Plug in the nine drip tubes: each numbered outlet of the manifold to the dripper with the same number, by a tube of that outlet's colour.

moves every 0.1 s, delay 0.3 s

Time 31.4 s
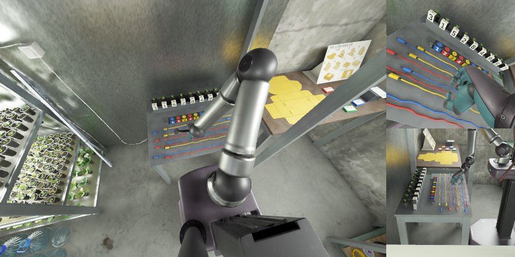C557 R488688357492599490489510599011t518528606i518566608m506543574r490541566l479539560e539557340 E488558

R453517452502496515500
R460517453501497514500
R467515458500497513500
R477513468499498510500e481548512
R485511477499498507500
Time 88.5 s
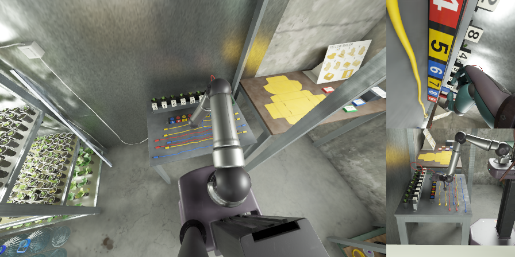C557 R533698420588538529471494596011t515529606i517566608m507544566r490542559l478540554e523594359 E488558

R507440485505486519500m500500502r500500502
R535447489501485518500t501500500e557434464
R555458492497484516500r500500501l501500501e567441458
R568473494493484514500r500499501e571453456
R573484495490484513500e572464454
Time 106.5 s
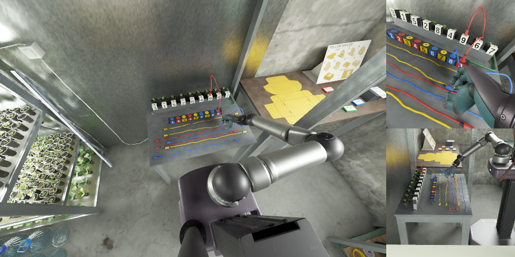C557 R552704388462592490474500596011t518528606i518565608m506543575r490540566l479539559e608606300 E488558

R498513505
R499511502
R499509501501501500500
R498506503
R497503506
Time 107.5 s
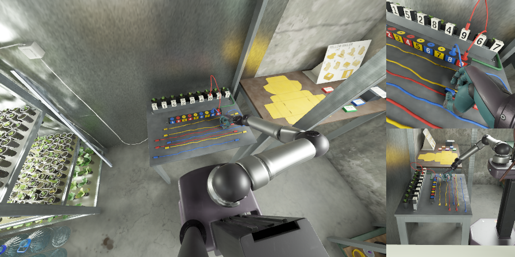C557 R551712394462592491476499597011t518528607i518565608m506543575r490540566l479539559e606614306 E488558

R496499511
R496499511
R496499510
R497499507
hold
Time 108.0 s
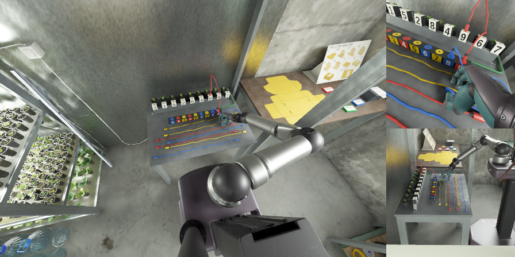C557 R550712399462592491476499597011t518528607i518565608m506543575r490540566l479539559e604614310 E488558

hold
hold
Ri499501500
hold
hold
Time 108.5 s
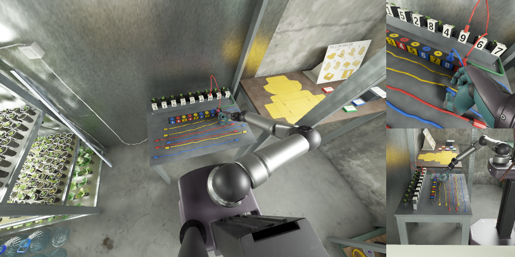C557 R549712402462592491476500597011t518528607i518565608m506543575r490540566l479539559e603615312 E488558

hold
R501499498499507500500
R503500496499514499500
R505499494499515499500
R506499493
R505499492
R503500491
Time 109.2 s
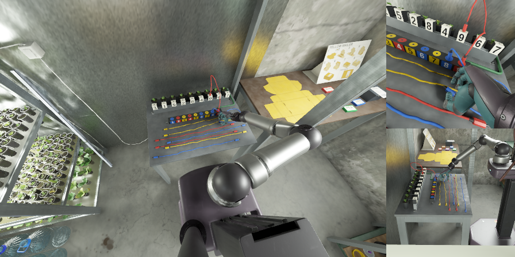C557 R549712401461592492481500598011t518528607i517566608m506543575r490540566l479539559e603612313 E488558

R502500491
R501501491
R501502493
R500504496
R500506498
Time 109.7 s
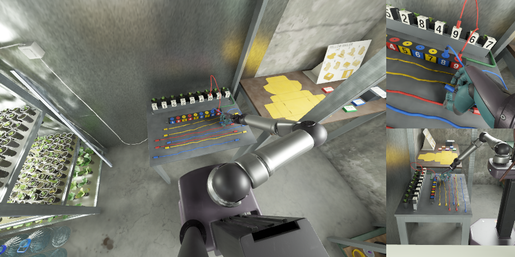C557 R551712399461592495490501599011t518528607i517566608m506543575r490540566l479539559e603607313 E488558

R499506499i500499500
R500506498500500500500
hold
hold
Ri499500502
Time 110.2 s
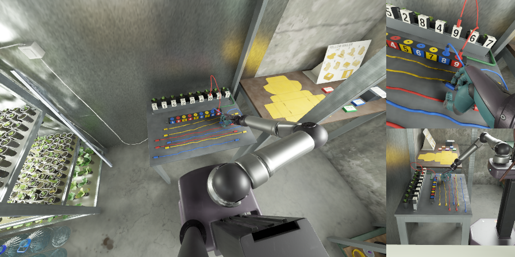C557 R551713398461592496490500599011t518528607i518566607m506543575r490540566l479539559e603608312 E488558

Ri499501503
hold
R499505497t499500500
R499507497i499501503
R499508497
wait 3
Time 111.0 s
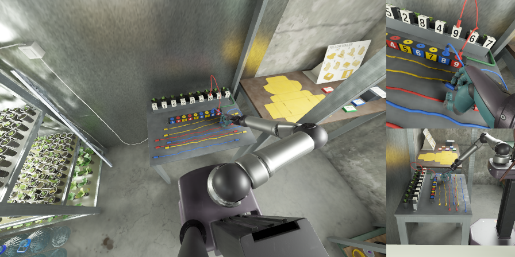C557 R551713398462592497490499599011t517528606i518565607m506543575r490540566l479539559e603609312 E488558

Ri498502504
Rt500505500i499502502
Ri499501501
hold
Ri499501501
Rt500503500i499502502
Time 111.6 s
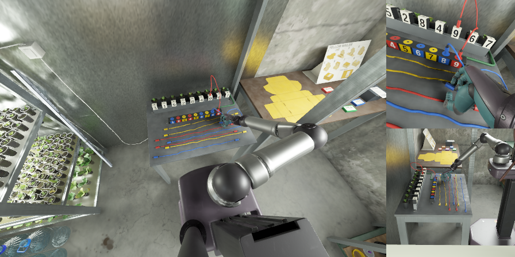C557 R551713398462592497490499599009t517530607i518565607m506543575r490540566l479539559e604609312 E488558

Rt500500499
Ri500499501m500500499
Rt500501499i500499502
Rt500503500i499502502
hold
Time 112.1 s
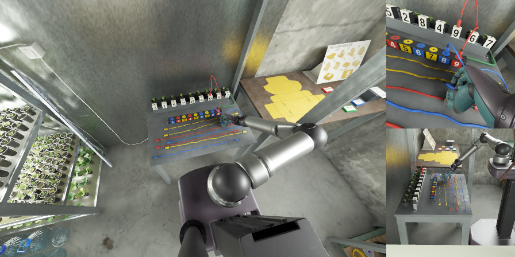C557 R551713398462592497490499599007t518532607i518566606m506543575r490540566l479539559e603609312 E488558

Rm500500501
hold
Ri499502502
Rt500498499i499501502
Rt500502498i500498501m500500498r500500499l500501499
Rt500506497i500495500m500500497r500500497l500500497
Rt500507497i500494500m500500497
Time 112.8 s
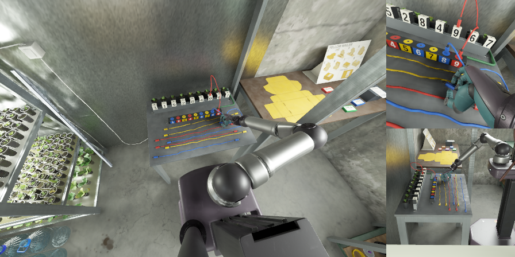C557 R551713398462592497490499599006t518534606i518566605m506543574r490540566l479539559e603609312 E488558

Ri500494500m500500497r500500497l501500497
Rt499497503i499504503m500500502r500500503l500500503
Rt499495502i499501502r500500503l500500503
Rt500499500i500498501m500500501r500501501l500500501
Rt501504497i501494500m500500497r500500497l500500497
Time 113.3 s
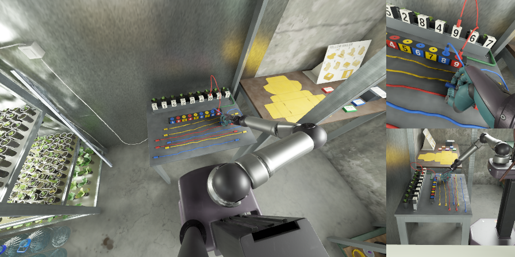C557 R551714398462592497490499599000t518539603i518564604m506543571r490540562l479539556e603609312 E488558

Rt501506498i501493500l501500497
Rt499501502i498504503m500500502r500500502l500500502
Rt499497502i498501502
R499506496t500501500i499498501m500500501r500501500l500501501
Rt501504498i501494500m500500497r500500497l501500497
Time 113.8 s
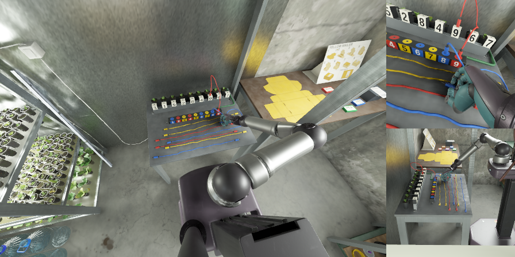C557 R552714398462592497490499599000t518539604i519564605m506543570r490540563l479539556e603609312 E488558

R500500500500500500500t501505497l501500497
Ri500494500m500500497r500500497l501500498
Rt500504498m500500497r500500497l500500498
R499501498t500505498i500494499m500500497l500500498
Rm500500497r499500497l500500498
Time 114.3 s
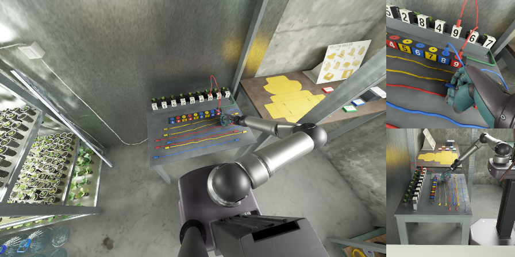C557 R552713398462592497490499599000t518539604i519564605m506543571r491540563l479539557e603609312 E488558

Rt501506497i501494498m500500497l500501498
R499501498m500500497r500501497l500501498
R499498498r500501498l500501498
R499495498i501493498m500501498
R499491498r500501499l500501499
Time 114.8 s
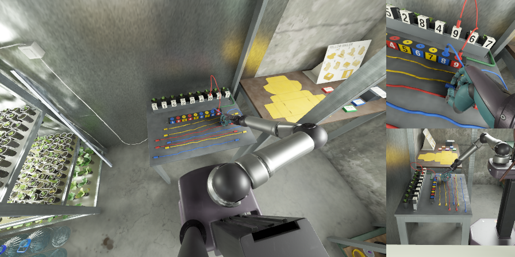C557 R551713398462592497490499599000t518539605i518563606m506543566r490540558l479540553e603609312 E488558

R499488499m500501499
R500489499t500505498i501495498m500501499r500501499l500501499
R500491499t500503499i500497499r499501499
Rt500502499i500498499
Rm500500501r500501500
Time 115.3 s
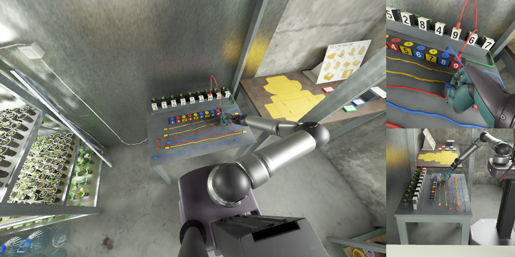C557 R551711398462592497490499599000t518539605i518562607m506544563r490542556l478541551e603607311 E488558

Rl500500501
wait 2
R499488500t501505498i501496498l501500500
R498476500502499499500t501510495i502491496m500500501r500500501l501499501
R495458502506497496500t502515491i503486492
R492447503511494492500t502516490i503485492m501500500r499500500l501500500
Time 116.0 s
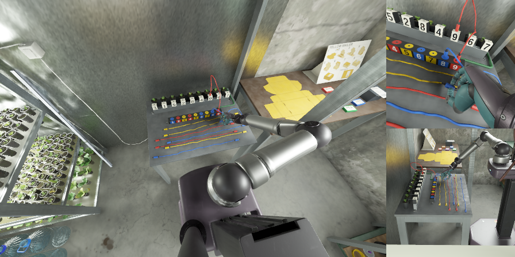C557 R551709398461592497490499599000t518538605i518562607m506545563r490543556l478542551e603605311 E488558

R489442504516492487500m500500499l500501499
R487444504520490484500
R486448505523489483500
R484451506524489482500t503518488i498482489
R482452508525490483500t504520485i499480487
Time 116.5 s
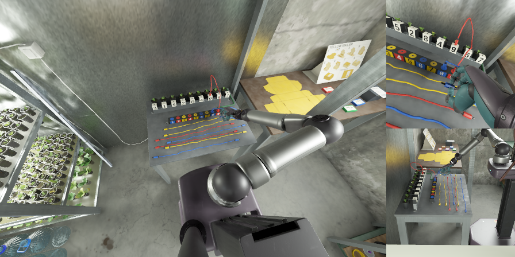C557 R550694400468595504485491598000t518540605i522562607m507545564r490543557l478542552e601591310 E488558

R478452511525491482500t504523483i500478485
R473453516524491481500t505524481i503477483
R467454521522491479500
R460459527520491477500t505523482
R455466532519492476500t503520486i504480487m500500499r500501499l500500499
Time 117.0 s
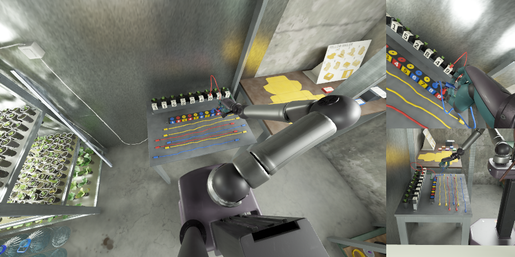C557 R545674404490594532466467588000t517540605i519562607m506545563r489543556l478542551e591570311 E488558

R451475535519492475500t502516489i503483490m500501498r500501498l500501498
R450483537519492475500t501512493i502487493e437493539
R450491537517492474500t501510494i501489494e441502538
R452498535515492473500l501499501
R455505533513491472500
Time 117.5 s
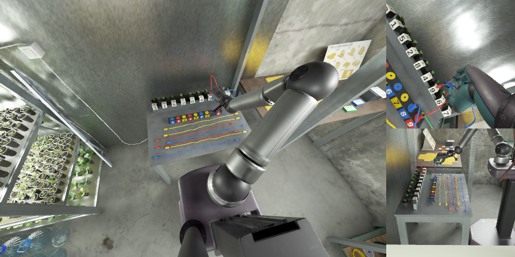C557 R531659416513582556444459572000t517540605i519562607m506545562r490543555l478542550e567555324 E488558

R458509531512491471500t502513491i502486491m500499501r500500501
R461515529511490471500t502515490i502484490
R464521527511489472500t502516489i503483489
R466532525511489473500
R469541523510489475500t503517488i501483489e463545531
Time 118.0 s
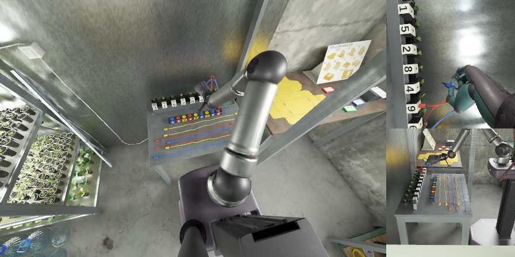C557 R513657432532560573422472557000t516540605i518562607m506546561r490543555l478542550e545557338 E488558

R475545518508492481500t504519487i501482488
R483542512505495488500t504521485i502479486
R491534506t505523483i505477483
R496525502
R499517501t504521484i504478484
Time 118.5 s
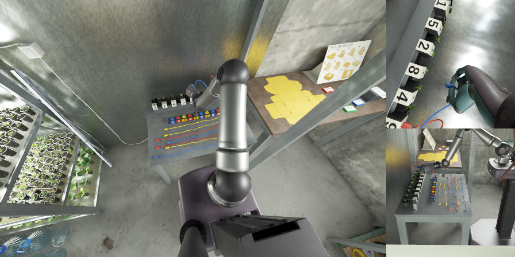C557 R500669443538537585409497542000t515540605i518562607m506545562r490543556l478542551e528571351 E488558

R500510500t503518488i503481488m500501499r500500499l500500499
R500507499500499500500t502514492i502485491m500501498r500501498l500501499
R500504499t501510494i501488493m500501499r500501499
Ri499489494
Rt503510494i498490494m500499501r500500501l500499501
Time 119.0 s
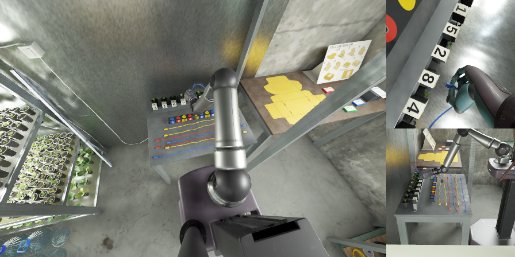C557 R498679445538533586409500541000t516540605i519562607m506545562r490543556l478542551e525581355 E488558

Ri502488493
hold
hold
hold
hold
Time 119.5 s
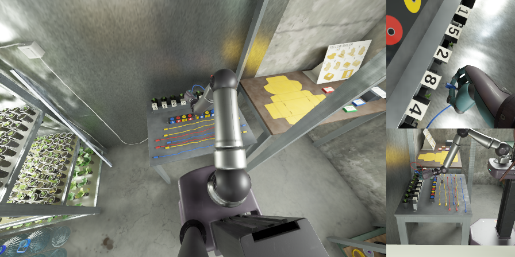C557 R498681445538533587408500540000t514540605i518562607m506545561r490544555l477542550e525582356 E488558

hold
R501499499
R502499499
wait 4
R501500500505500501500t502510495m500500501r500499500l501500500
R501500500511500501500
R502501499515500502500
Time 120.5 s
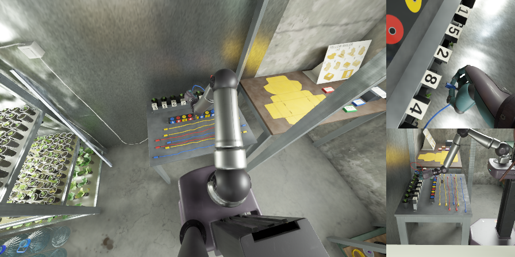C557 R498681445538533587408500540000t515540605i518561607m506545562r490544555l477542551e525582356 E488558

R502501499516500502500
R502500499512500501500
R501500499
hold
hold
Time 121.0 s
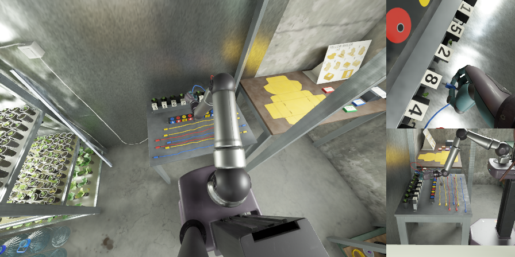C557 R498681445537520591408493539000t514539605i518561607m506545563r490543556l478542551e525587357 E488558

R501499499t501510494i503488492
hold
hold
hold
Rt502510495i501489493
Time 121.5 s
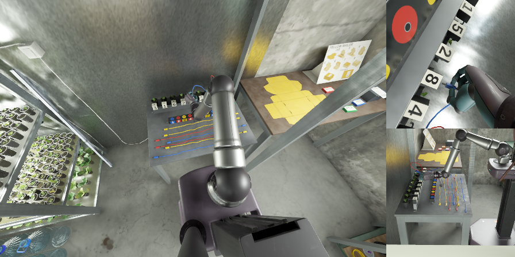C557 R498681445537517591408492539000t514539605i519561607m506545563r490543556l478542551e524590358 E488558

hold
hold
hold
R500500499500500501500
R500502499502500502500
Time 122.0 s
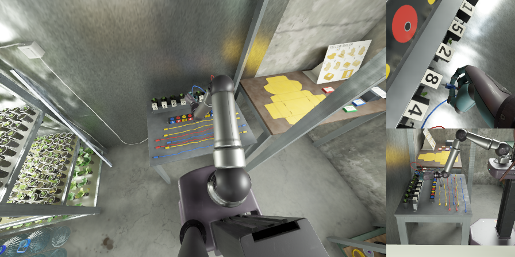C557 R499681445537517591408492539000t513539605i520561607m506545563r490543556l478542551e524590358 E488558

R500504499503500504500
R500505499
R500505500
R500505499501500501500
R500505499e503508502
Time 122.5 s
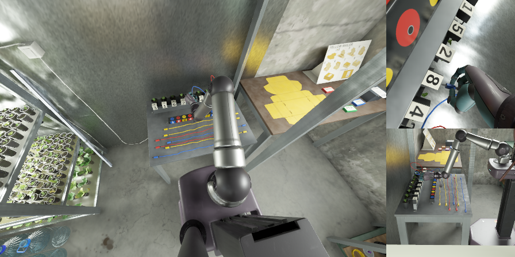C557 R498682445537516592409489539000t513539605i520561607m506545563r490543556l478542551e524591359 E488558

R500504498
R501505498t504512494i501486492
R501506498t505515492i501484490
R501507498t506518489i502482487
R501508498t507519487i502480485
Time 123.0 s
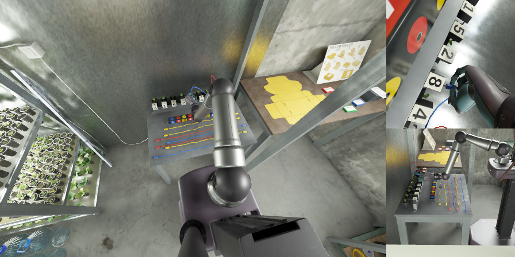C557 R498683445537515592409487539000t512540604i520561607m506545563r490543556l478542551e525594360 E488558

R502509497t508521485i502478483
Rt510522484i504476482
Rt511521485
Rt514523485i504476482
hold
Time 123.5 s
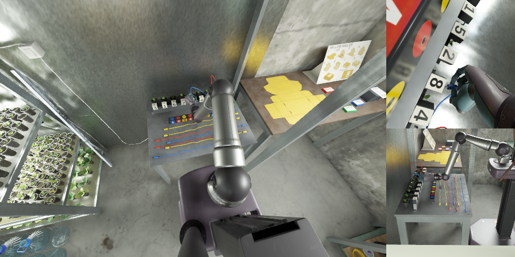C557 R498685446537515592409487539000t508542603i519560606m506545563r490543556l478542551e525596360 E488558

hold
hold
hold
R500497499t517523484
R500495499
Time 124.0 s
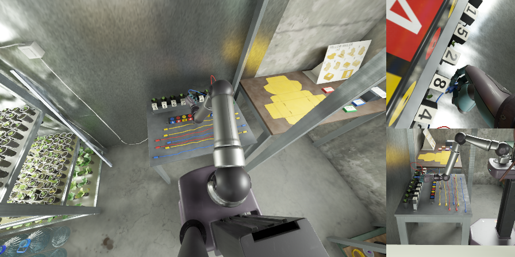C557 R498686445537515592409487539000t504543603i520557606m506545563r490543556l478542551e525596360 E488558

R500493500
R501493500
R501494499
Rt518523484i504479482
hold
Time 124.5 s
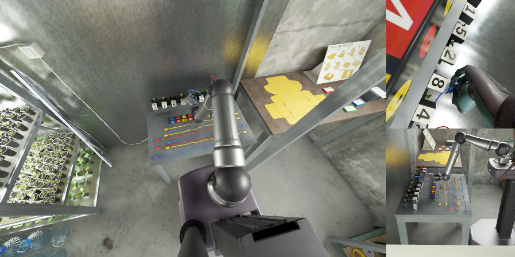C557 R498685445537515592409487539000t504543603i520557606m506545563r490543556l478542551e525596360 E488558

hold
Rt519524483
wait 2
Rt519521486i503482485
Rt519518489i503485488
Rt519514493i502488491m500500499
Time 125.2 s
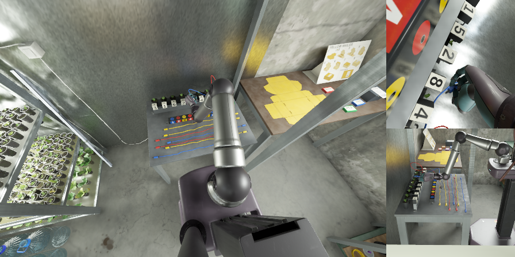C557 R498684445537515592409487539000t504543603i520557607m506545563r490543556l478542551e525594359 E488558

Rt518512494i501490492
Rt513512494i503489492
R500502499t508511495i502489493m500500501
Rt505510496i502490494
hold
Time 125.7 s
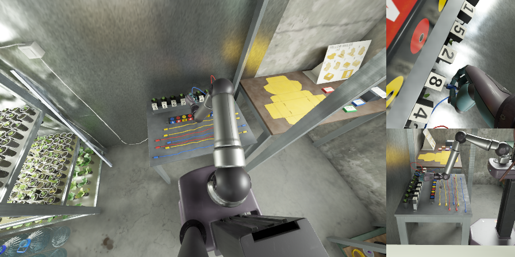C557 R498683445537515592409487539000t514540606i518561608m506545562r490543556l478542551e525594360 E488558

Ri502491495
Rt504510496
hold
hold
R499500499499500498500t504515492i502487492r500500501l501500501
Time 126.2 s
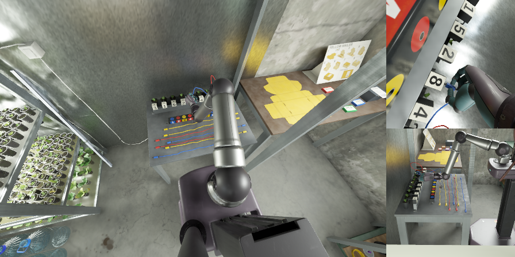C557 R499683445537515592409487539000t517539607i518561607m506545563r490543556l478542551e525594360 E488558

R498499499499500495500t505519488i503484489
R498498499498500493500
R497497499498500492500i504483489r500500499
R498496499498500493500t504518490
R498497499498500494500
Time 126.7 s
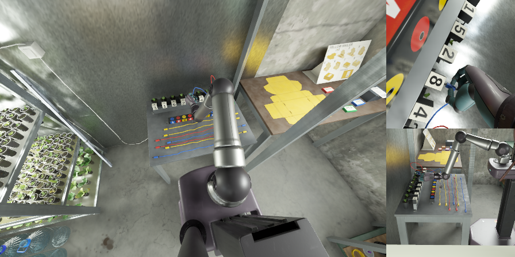C557 R498683445537515592409489539000t517539606i518561607m506545563r490543556l478542551e525594359 E488558

R498499499
R500502499
R501503499500500499500
R501505499
R501506498
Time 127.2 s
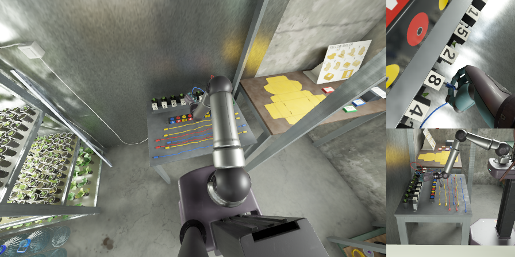C557 R498683445538514591408498539000t517540606i518561607m506545563r490543556l479542551e522591359 E488558

R501507498
R502508498
R502509498
R502510498
R502511497
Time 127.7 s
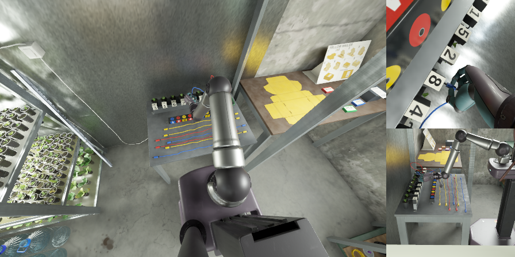C557 R497683446539514591408499539000t516540606i518561608m506545563r490543556l479542551e522591359 E488558

hold
R503511497t506517489i504483490l500500499
hold
hold
hold
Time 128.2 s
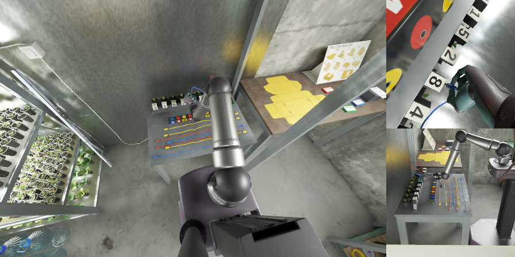C557 R497683446538513591408499539000t514540605i518561608m506545563r490543556l479542551e522592360 E488558

R503507497
R502504497
R501501498
R501498499
R501496500
